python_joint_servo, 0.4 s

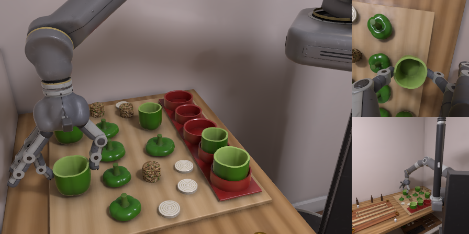R joints -36 70 20 57 -30 64 -12, 543 542 76, -8 11 -99, 71 71 2, 74, tips 0 -50 175, 30 119 162, 0 47 177, -30 119 162. Torso joints 912. Base. Camera 62 1021 569, 36 -79 -50, -91 -41 -1
arm.servo_j([-0.626, 1.221, 0.346, 0.989, -0.529, 1.111, -0.207])
arm.gripper.move(0.074)
arm.move_thumb(0.000, -0.050, 0.175)
arm.move_index(0.030, 0.119, 0.162)
arm.move_middle(0.000, 0.047, 0.177)
arm.move_ring(-0.030, 0.119, 0.162)
torso.move(0.912)
base.move(0.000, 0.000, 0.000)

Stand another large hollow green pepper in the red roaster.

arm.servo_j([-0.593, 1.099, 0.355, 1.134, -0.514, 1.087, -0.189])
arm.gripper.move(0.058)
arm.move_thumb(0.000, -0.042, 0.174)
arm.move_index(0.030, 0.107, 0.170)
arm.move_middle(0.000, 0.037, 0.175)
arm.move_ring(-0.030, 0.107, 0.170)
